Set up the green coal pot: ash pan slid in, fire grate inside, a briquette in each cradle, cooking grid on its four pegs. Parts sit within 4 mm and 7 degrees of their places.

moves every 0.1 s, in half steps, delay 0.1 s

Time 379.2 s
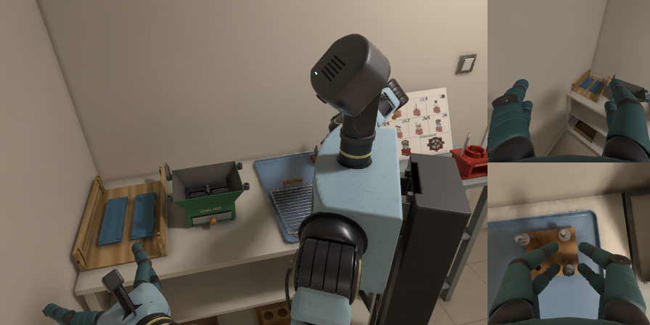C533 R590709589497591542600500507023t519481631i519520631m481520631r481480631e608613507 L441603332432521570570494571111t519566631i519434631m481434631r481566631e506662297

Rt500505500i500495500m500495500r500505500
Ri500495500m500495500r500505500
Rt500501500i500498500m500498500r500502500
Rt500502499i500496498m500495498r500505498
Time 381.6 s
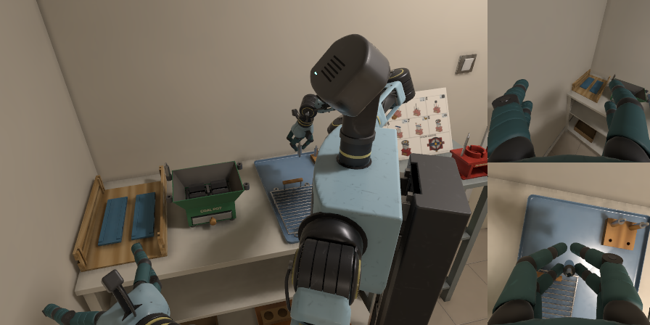C533 R541682560487593535592499539003t519490629i519510629m481516631r481485631e610603504 L441603331432521570570494571111t519566631i519434631m481434631r481566631e506662297

R380458426496474502500e462516536
R380458426498476502500e452522542
R380458424498476502500
R380458426498476502500
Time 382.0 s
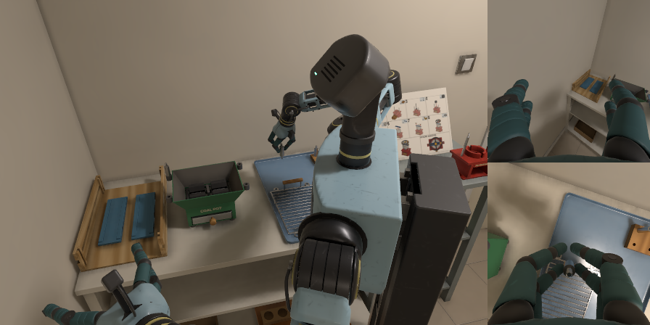C533 R521675547482593531586499552003t519490629i519510629m481516631r481485631e603607511 L441603331432521570570494571111t519566631i519434631m481434631r481566631e506662297

R380458426498476502500
R382458426498474502500
R380462426500474502500
R380466426500474502500
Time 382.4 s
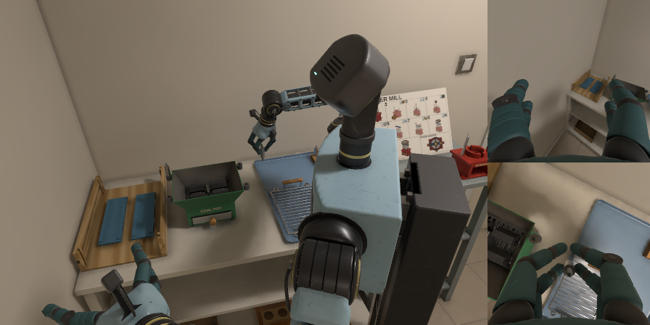C533 R500668535477593528577500563003t519490629i519510629m481516631r481485631e589612519 L441603332432521570570494571111t519566631i519434631m481434631r481566631e506662297

R378474424500476502500
R378482424500476502500
R378490422500474504500
R378494422502474504500e374534503
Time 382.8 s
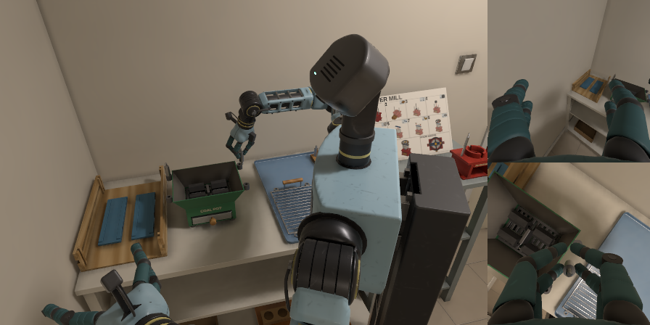C533 R480665523473593524568500574003t519490629i519510629m481516631r481485631e569619524 L441603332432521570570494571111t519566631i519434631m481434631r481566631e506662297

R378496422502474504500e374528494
R378496422502474504500e377520486
R378498422502474504500
R378498424502474506500
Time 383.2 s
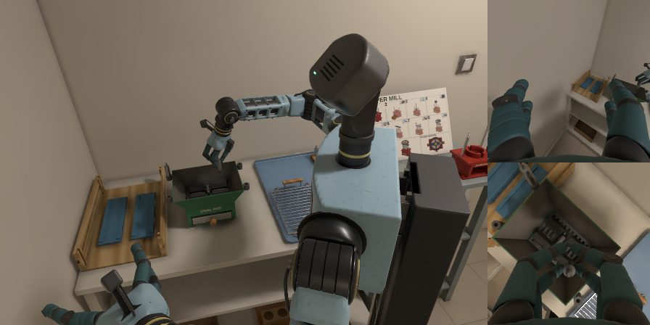C533 R459665510469593520556501583003t519490629i519510629m481516631r481485631e548624522 L441603331432521570570494571111t519566631i519434631m481434631r481566631e506663297

R376496423504476506500
R378498424504476506500
R380500426504476506500
R387502430504476506500
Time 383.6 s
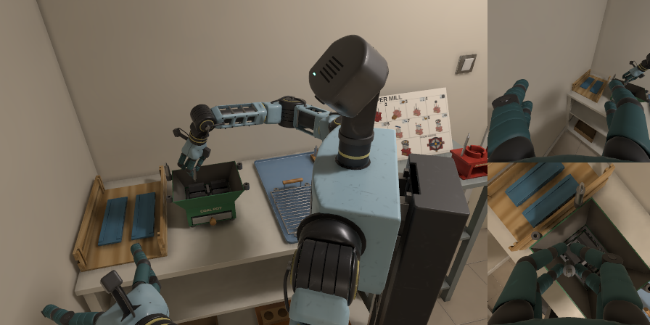C533 R438665498464592517544501590003t519490629i519510629m481516631r481485631e529625514 L441603331431521570570493571111t519566631i519434631m481434631r481566631e506663297

R405510441504480506500
R426518454502484504500
R453520472502490504500
R477520487
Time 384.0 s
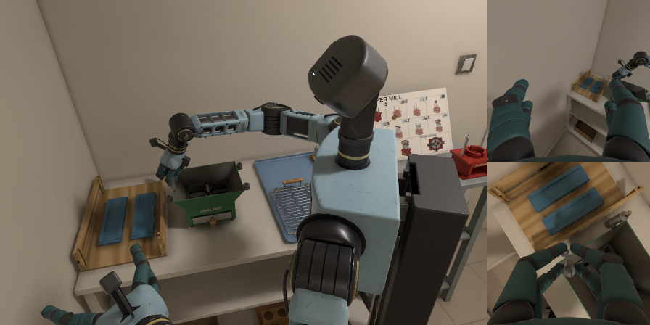C533 R424667489461591514535500594003t519490629i519510629m481516631r481485631e517626505 L441603331432521570570493571111t519566631i519434631m481434631r481566631e506663297

hold
R500506502
hold
hold
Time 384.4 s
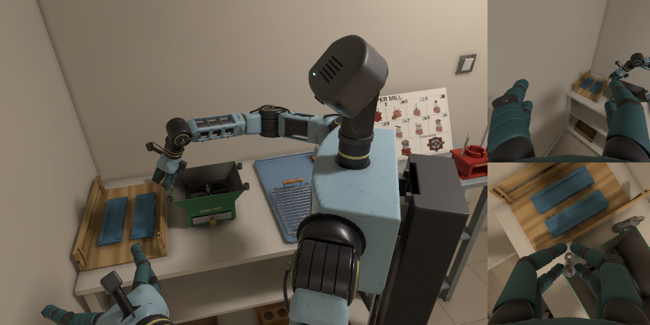C533 R422669488460591515534500594003t519490629i519510629m481516631r481485631e517627504 L441603331432521570570493571111t519566631i519434631m481434631r481566631e506663297

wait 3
R506498502
R508498504
hold
hold
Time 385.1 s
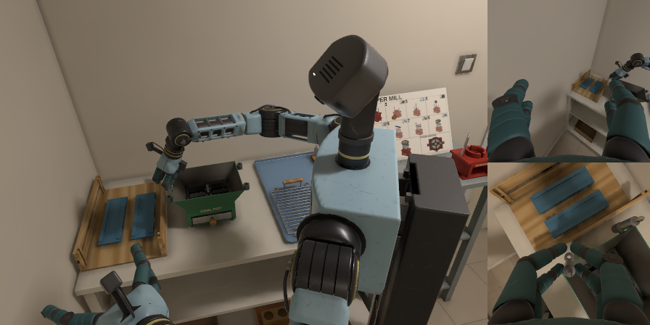C533 R423669488460591515534500594003t519490629i519510629m481516631r481485631e517627505 L441603331432521570570493571111t519566631i519434631m481434631r481566631e506663297

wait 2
R502498500
R500500502
R496500502
R492502504
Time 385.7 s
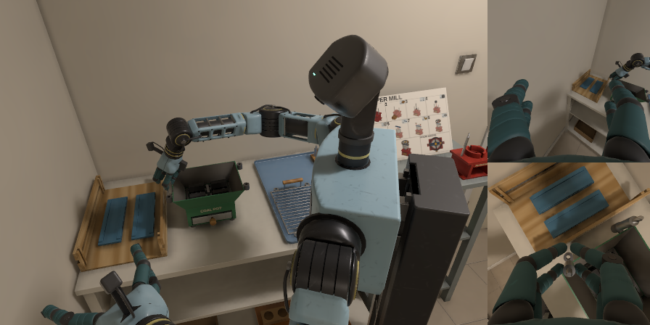C533 R422669489460591515534500594003t519490629i519510629m481516631r481485631e517627505 L441603331432521570570493571111t519566631i519434631m481434631r481566631e506663297

R492504502
R492508502
R494514502
R498518502
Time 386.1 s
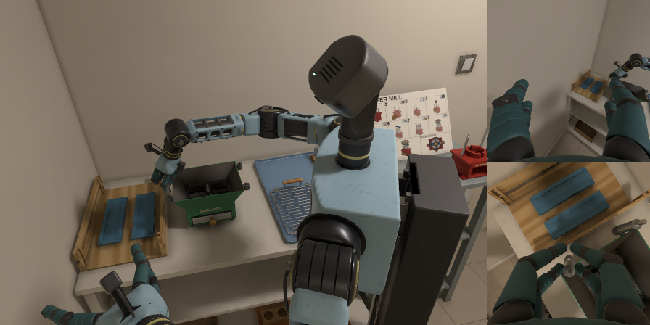C533 R420670489460591514534500594003t519490629i519510629m481516631r481485631e516627503 L441603331432521570570493571111t519566631i519434631m481434631r481566631e506663297

R500520502
R502520502
R504516502
R504510500
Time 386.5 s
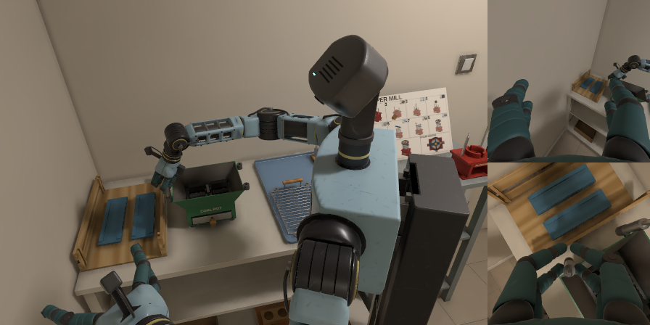C533 R420674489460591515534500594003t519490629i519510629m481516631r481485631e516628503 L441603331432521570570493571111t519566631i519434631m481434631r481566631e506663297

hold
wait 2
Rt500499500r500505498
Rt500495501i500504501m500499499r500501499
Rt500488502i500512502m500506500r500493500
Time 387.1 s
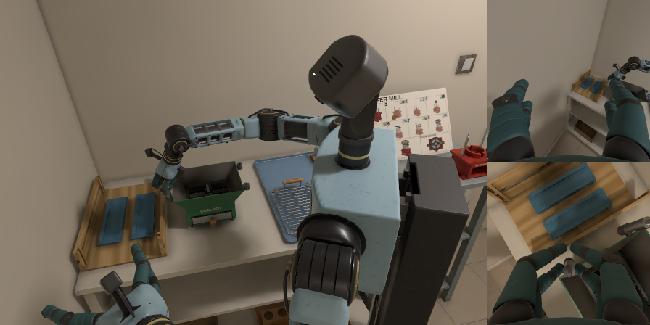C533 R420675489460591515534500594005t519489629i519510629m481516631r481485631e516629503 L441603331432521570570493571111t519566631i519434631m481434631r481566631e506663297

Rt500484501i500517502m500512500r500488500
Rt500487501i500515501r500488500
hold
Rr500496500
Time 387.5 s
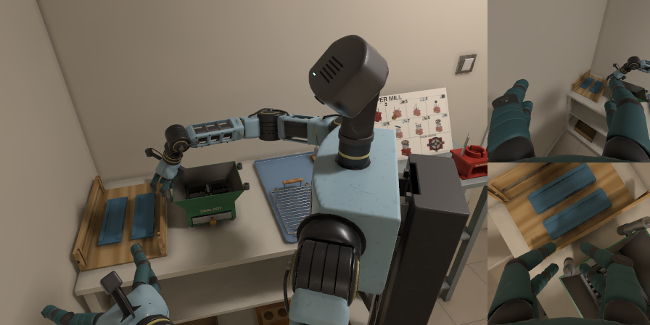C533 R420674489460591515534500594037t519473631i519527631m481527631r481473631e516629503 L441603331432521570570493571111t519566631i519434631m481434631r481566631e506663297

hold
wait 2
R502494500
R502486502
R502474502
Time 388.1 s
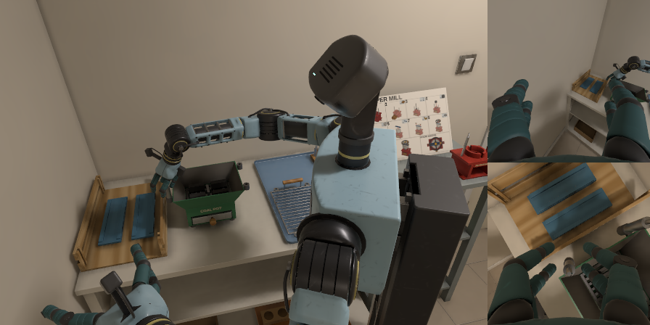C533 R420674489460591515534500594040t519472631i519528631m481528631r481472631e516628503 L441603331432521570570493571111t519566631i519434631m481434631r481566631e506663297

R504460500
R504446500
R504434500
R504426502
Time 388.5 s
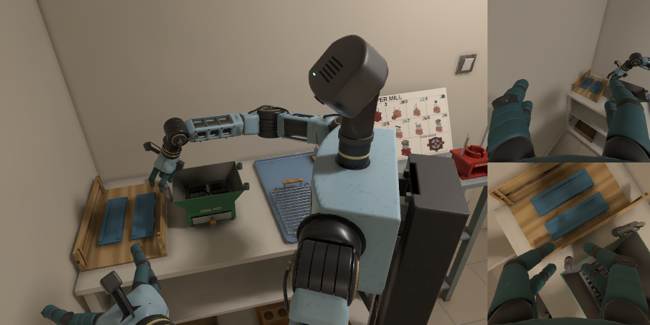C533 R420666489460591515534500594040t519472631i519528631m481528631r481472631e515625503 L441603331432521570570493571111t519566631i519434631m481434631r481566631e506663297

R504428500
R502438502
R502452500
R502472500
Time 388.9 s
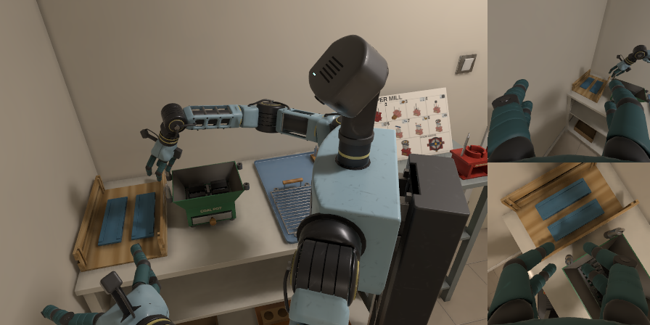C533 R420656489460591514534500594040t519472631i519528631m481528631r481472631e514621503 L441603331432521570570493571111t519566631i519434631m481434631r481566631e506663297

R504484500
R504494502
hold
hold
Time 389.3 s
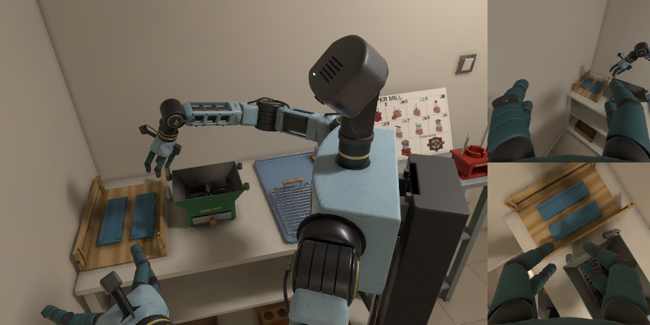C533 R420654489460591514534500594040t519472631i519528631m481528631r481472631e514620503 L441603331432521570570493571111t519566631i519434631m481434631r481566631e506663297

hold
B497498497
B489491488
B477483476
B466475465
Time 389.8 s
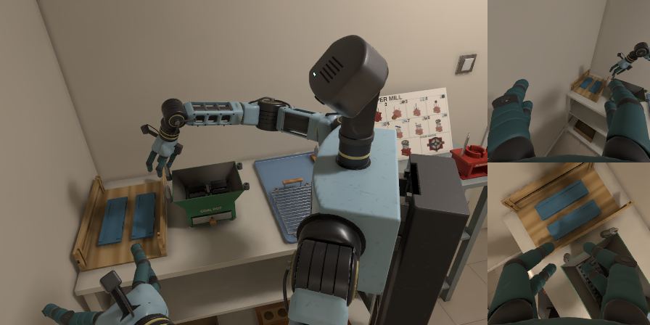C533 R425654493461591516537499593040t519472631i519528631m481528631r481472631e524620507 L441604334433521572572493569111t519566631i519434631m481434631r481566631e508663301

B458469457
B454466452
B453466451
B457469455
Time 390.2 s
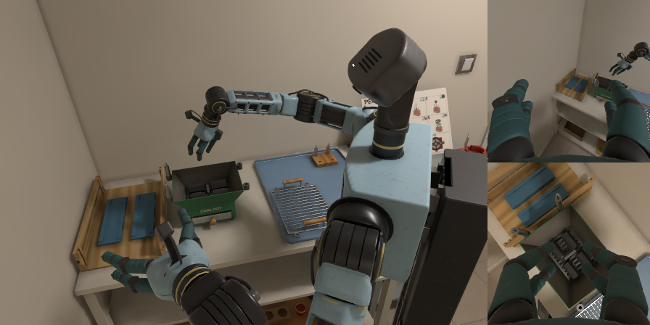C533 R464654518463591520549500587040t519472631i519528631m481528631r481472631e563620517 L460602358443521580581494559111t519566631i519434631m481434631r481566631e519663315

B464473462
B474480472
B485489484
hold
